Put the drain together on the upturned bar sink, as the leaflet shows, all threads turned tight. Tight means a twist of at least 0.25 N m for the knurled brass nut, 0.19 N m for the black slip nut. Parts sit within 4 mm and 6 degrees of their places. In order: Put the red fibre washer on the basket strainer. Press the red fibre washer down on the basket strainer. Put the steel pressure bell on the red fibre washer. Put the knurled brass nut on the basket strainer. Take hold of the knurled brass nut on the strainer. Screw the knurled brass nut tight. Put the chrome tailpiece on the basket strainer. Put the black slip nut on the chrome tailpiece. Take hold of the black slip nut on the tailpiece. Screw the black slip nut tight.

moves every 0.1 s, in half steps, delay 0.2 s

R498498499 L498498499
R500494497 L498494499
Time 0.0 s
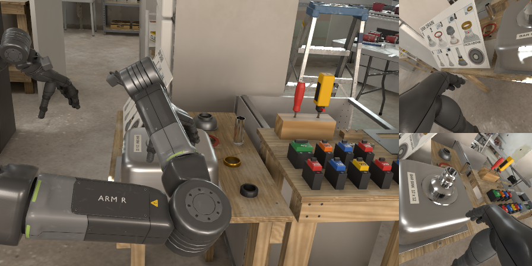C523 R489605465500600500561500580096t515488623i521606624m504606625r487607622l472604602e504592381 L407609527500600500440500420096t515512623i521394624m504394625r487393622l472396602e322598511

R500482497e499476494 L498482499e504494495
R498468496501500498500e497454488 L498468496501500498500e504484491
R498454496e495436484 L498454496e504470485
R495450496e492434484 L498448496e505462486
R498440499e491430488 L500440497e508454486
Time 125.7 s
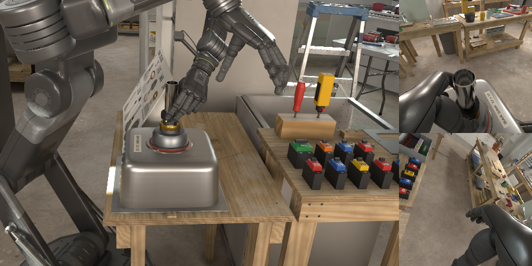C523 R529553440500600500595500469096t515488623i521606624m504606625r487607622l472604602e438529413 L488598509447585492484500599059t515490625i523417625m506417625r490460566l479460559e517523605

L500500507501410498500e481426423
L500500510501402498500e494486445
L497502510501400498500t500495500i500505500m500505500e511546466
L493502510501400498500t500490500e522600474
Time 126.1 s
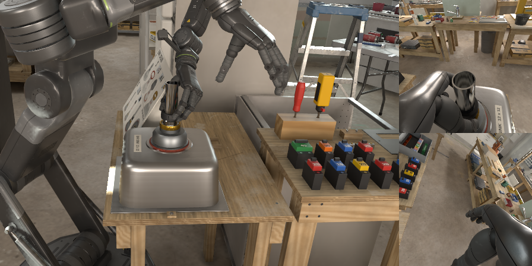C523 R529553440500600500595501469096t515488623i521606624m504606625r487607622l472604602e438529413 L488598509459584465435500576059t515490625i523417625m506417625r490460566l479460559e513500592

L490502507501408498500t500496500i500505500m500505500e520634470
L489500504501420498500t500501500i500505500m500505500e513640467
L494500501500452500500t501499500i500501500m500501500e504610491
L498500499499500502500t501492499i500503499m500503499r500500498l500500499e503566545
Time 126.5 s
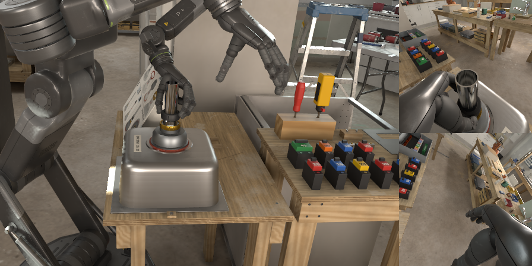C523 R529553440500600500595500469096t515488623i521606624m504606625r487607622l472604602e438529413 L488598510488585449402500522049t514485625i524421626m506421625r490460566l479460559e516514586

L504498498499546502500t501486498i499506499m500505498r500500497l500500497e502512592
L507498498497578500500t501485497i499507499m500507498
L507498498497594500500t501485497i499509499m500508498r500500497l501499498e492434590
L506498495497598500500m500508499r500500497l501499498
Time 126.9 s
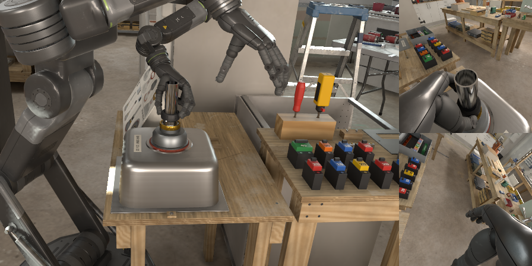C523 R529553440500600500595500469096t515488623i521606624m504606625r487607622l472604602e438529413 L488599510486585450404499527046t515483624i524422625m506422625r490460564l479460557e517527592

L505496494500602500500t501486498l501499498
L502496491500602500500r500500497l500500498
L502496491500604500500
L499496492500604503500r500499497l500500498e496462419
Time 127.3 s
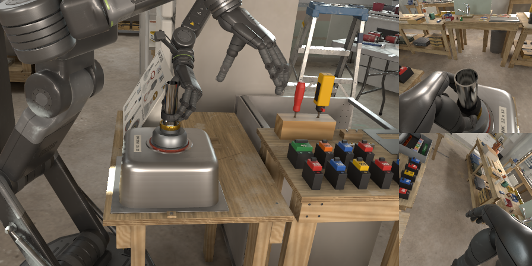C523 R529553440500600500595500469096t515488623i521606624m504606625r487607622l472604602e438529413 L489599509458585469440500580045t515483624i524422625m506423625r490460561l479459554e516514604

L496498492500604503500
L495498494502604501500e499518409
L492496494502604501500r500499498l500499498e501548413
L489496494502604501500e501576420
